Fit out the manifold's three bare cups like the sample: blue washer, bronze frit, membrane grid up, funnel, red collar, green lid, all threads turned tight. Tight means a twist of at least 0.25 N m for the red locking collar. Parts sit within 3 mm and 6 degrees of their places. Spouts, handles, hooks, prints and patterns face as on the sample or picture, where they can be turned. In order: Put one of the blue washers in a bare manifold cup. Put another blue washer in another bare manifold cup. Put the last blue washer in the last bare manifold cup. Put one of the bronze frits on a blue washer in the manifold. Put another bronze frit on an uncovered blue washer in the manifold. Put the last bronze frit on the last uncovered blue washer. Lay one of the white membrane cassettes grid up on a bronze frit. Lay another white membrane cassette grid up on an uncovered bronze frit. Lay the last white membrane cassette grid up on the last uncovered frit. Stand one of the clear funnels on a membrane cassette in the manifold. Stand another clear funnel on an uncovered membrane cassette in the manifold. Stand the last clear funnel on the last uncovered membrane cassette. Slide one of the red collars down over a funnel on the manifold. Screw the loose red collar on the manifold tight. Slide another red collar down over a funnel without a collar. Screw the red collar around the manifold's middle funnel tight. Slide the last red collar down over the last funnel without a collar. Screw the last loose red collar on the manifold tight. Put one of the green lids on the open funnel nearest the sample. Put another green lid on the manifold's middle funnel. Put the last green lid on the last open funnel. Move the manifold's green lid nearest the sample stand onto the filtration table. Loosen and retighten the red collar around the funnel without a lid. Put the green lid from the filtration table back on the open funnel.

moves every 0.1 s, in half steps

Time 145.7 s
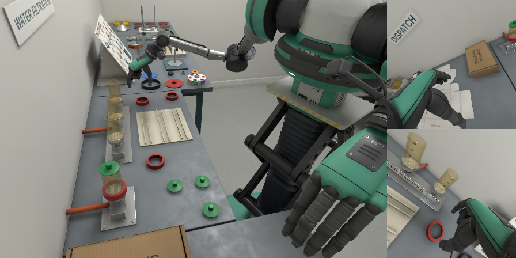C537 R447624497496600507402498478049t515503624i515590625m506543574r490540566l479539559e553593508 L551576306501600500582500558096t515512623i521394624m504394625r487393622l472396602e656532307

R500546498502522500500
R500524496500510500500
R500506498500502500500
hold
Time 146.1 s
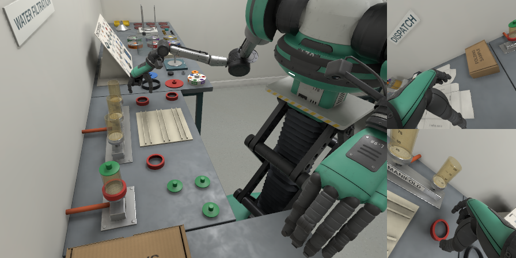C537 R447630497497600508401498488049t515503624i515590625m506543574r490540566l479539559e555595504 L551576306501600500582500558096t515512623i521394624m504394625r487393622l472396602e656532307

R500500500
Ri500501500
Rt500497500i501505500m499501511r500499505l500499501
Rt500491500i503510500m498511532r499501524l501497513
Rt500488500i505510500m498539547r497527550l499509538
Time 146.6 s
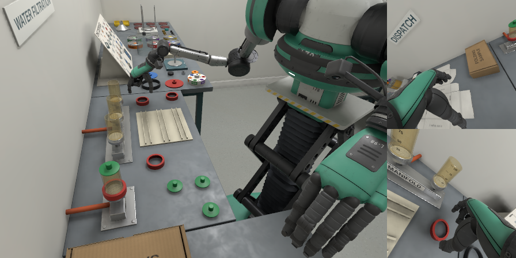C537 R447630497497600508401498488056t515499624i516596626m505544589r490538575l479537563e555595504 L551576306501600500582500558096t515512623i521394624m504394625r487393622l472396602e656532307

Rt500489499i505509499m498559537r498561548l494542546
Ri503505499m500550517r499559528l491562528
Rt500497499m500525502r500539504l495550505
Rm500509499r500516498l499527494
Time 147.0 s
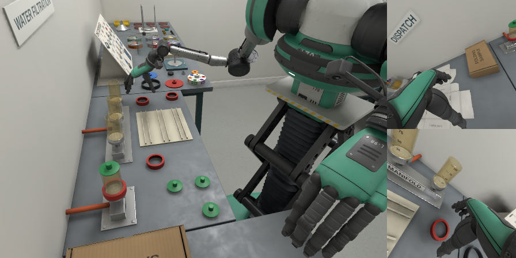C537 R447630497497600508401498488096t515488623i521605624m504603626r488600623l472593607e554595504 L551576306501600500582500558096t515512623i521394624m504394625r487393622l472396602e656532307

Rl500511495
R502510502t500510501i500495501m500495499r500495499l500493503
R502526504t500515502i500489501m500488500r500489500l500494503
R504540506500502500500t500513501i500488501m500488500r500489500
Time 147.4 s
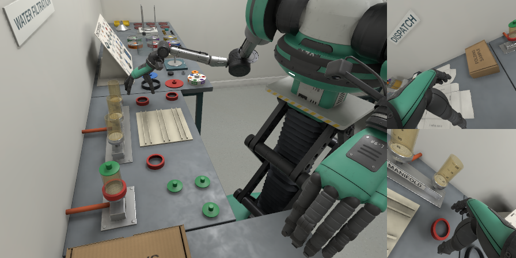C537 R447632497497600508401498488088t515497624i521599626m504600625r488599622l472596606e555596504 L551576306501600500582500558096t515512623i521394624m504394625r487393622l472396602e656532307

R503544508t500505500i500495500m500495500r500495500l501497502
R502540506t500502500i500496500m500495500r500495500
R502532504t500503500i500499500m500499500
R502520500t500509500i500496500m500497500
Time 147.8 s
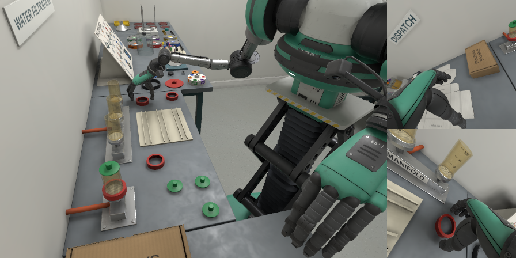C537 R448640499497600508401498489074t515503625i521592626m504592625r488592622l473591608e556597503 L551576306501600500582500558096t515512623i521394624m504394625r487393622l472396602e656532307

R500514500t500501500i500501500m500499500
Rt500505500i500497500m500497500
R500502500t500496500i500500499m500499500
Ri500499500
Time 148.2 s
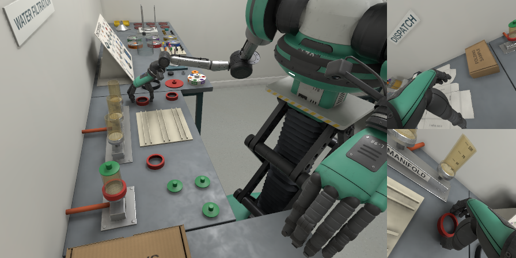C537 R448642499497600508401498489067t515508625i521589625m504590625r488591622l473591609e557597502 L551576306501600500582500558096t515512623i521394624m504394625r487393622l472396602e656532307

Ri500501500
hold
hold
Rt500502500i500498500m500497500r500497500l499497501
Rt500507500i500492500m500492500r500492500l499495501
